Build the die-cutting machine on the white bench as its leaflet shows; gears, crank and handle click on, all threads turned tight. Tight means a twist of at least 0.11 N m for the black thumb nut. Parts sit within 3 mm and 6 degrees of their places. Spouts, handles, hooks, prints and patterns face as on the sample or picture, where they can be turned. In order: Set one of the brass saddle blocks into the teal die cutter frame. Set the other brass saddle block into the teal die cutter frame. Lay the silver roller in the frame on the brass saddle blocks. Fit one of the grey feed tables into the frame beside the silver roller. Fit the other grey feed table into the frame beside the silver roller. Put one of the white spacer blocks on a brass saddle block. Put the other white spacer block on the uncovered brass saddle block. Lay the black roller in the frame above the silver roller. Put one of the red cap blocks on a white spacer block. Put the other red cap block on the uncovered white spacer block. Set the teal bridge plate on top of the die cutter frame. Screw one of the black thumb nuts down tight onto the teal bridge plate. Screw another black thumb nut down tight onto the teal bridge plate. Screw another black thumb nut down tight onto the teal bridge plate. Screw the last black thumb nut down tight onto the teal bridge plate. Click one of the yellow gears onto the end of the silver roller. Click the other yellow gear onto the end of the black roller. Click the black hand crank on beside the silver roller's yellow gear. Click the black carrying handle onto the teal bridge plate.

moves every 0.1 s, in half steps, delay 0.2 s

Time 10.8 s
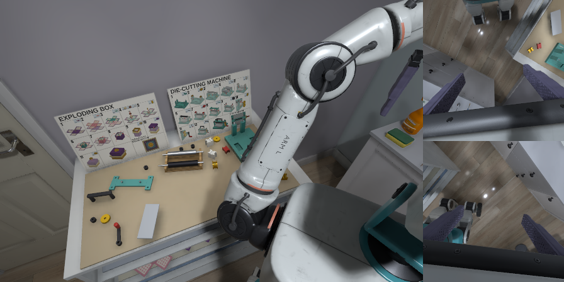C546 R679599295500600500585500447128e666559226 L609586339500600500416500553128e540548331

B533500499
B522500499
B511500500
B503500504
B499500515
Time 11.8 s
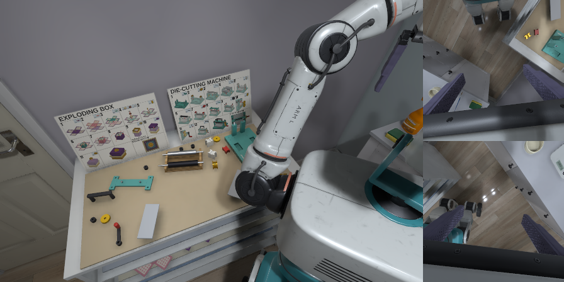C546 R688599322500600500589500454128e680559253 L615586361500600500412500547128e547548349

B500500571
B500500571
B500500568
B500500561
R502500499 B500500550
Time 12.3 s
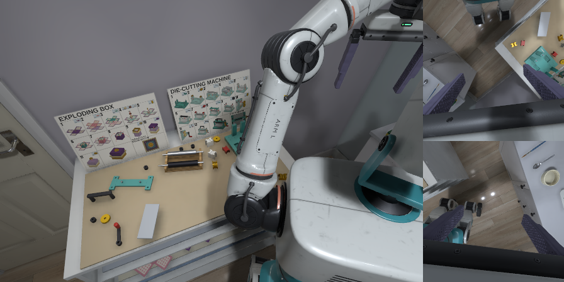C546 R673599352500600500598500478128e683559283 L593586371500600500403500522128e530548341

B500500538
B500500525
R504500498 L502500499 B500500511
hold
hold
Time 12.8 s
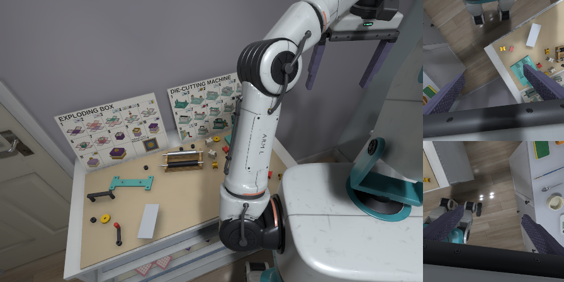C546 R659599370500600500600500496128e681559303 L576586374500600500400500505128e520548334

hold
hold
hold
R502500499
R505500497501502502500
R509500495
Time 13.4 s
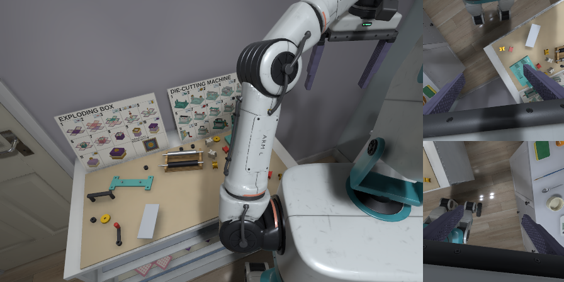C546 R659599370500600500600500496128e681559303 L576586373500600500400500505128e520548333

R513502491502504504500e509504484
R517502486503506505500e512506475
R521504484505508504500e516512471
R524506482506508506500e519516467
R528508480505510509500e521520463
